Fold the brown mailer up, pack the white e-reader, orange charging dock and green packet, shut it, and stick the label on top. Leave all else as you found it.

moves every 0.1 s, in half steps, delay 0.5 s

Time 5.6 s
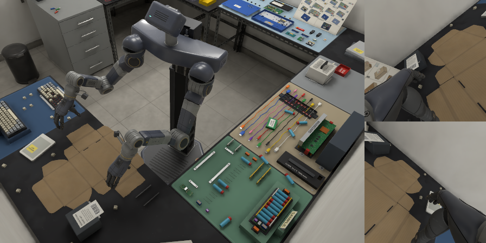C549 R357788491505600499435503424096t515488623i521606624m504606625r487607622l472604602e393789565 L433794418501600507569494572096t515512623i521394624m504394625r487393622l472396602e503787469

hold
R502516500 L502518502
R500558502 L502560502
R502586502 L504586502
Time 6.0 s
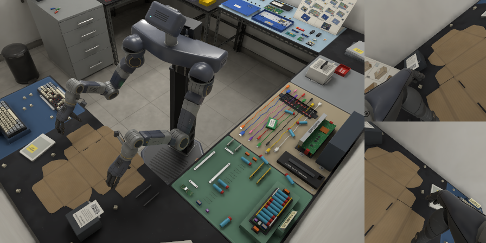C549 R357795492507600501431506428096t515488623i521606624m504606625r487607622l472604602e397792564 L433794418501600507569494572096t515512623i521394624m504394625r487393622l472396602e503787469

R502582500 L504582500
R502564500 L502566500
R502548502 L502548502
R502534502 L502534502500500500500
R502522500 L502522500
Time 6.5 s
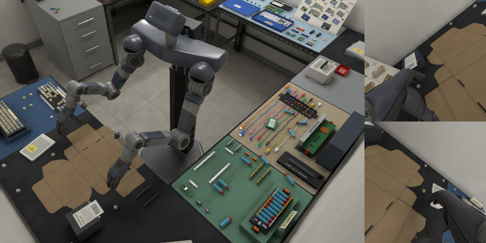C549 R356806492508600502431507428096t515488623i521606624m504606625r487607622l472604602e403796566 L433806418501600507569494572096t515512623i521394624m504394625r487393622l472396602e506791473

R502514500 L502514502
L502508502
hold
hold
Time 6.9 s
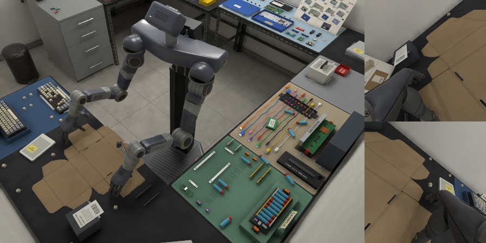C549 R356818492508600502431506428096t515488623i521606624m504606625r487607622l472604602e410799567 L433817418501600507569494572096t515512623i521394624m504394625r487393622l472396602e509794477

R511504511 L509506513
R518504521 L518504521
R518502521 L516504521
R513502515m500495502 L511502515
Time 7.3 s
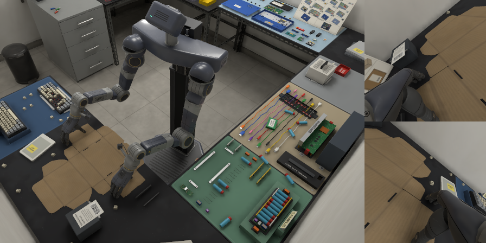C549 R356819492506600501431505428096t515488623i521606624m504606625r487607622l472604602e411800568 L433819418500600506569495572096t515512623i521394624m504394625r487393622l472396602e509794478

Rm500494502 Lm500505502
Lm500506502
Rm500492502 L504504502
Lm500506501
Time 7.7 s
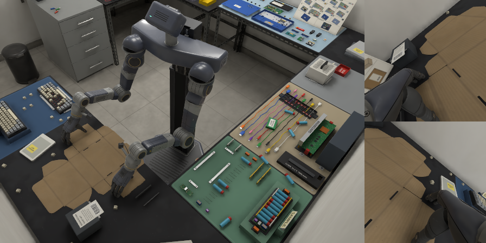C549 R358819494506600501431505428096t515488623i521606624m504611624r487607622l472604602e415801569 L435819421500600506569495572096t515512623i521394624m504390624r487393622l472396602e511796480

Rm499491502 Lm500507501 B499500500
B490502500
Rm499491501 B476505500
Lm500508502 B462508500
Rm500489502 Lm500509502 B454509500
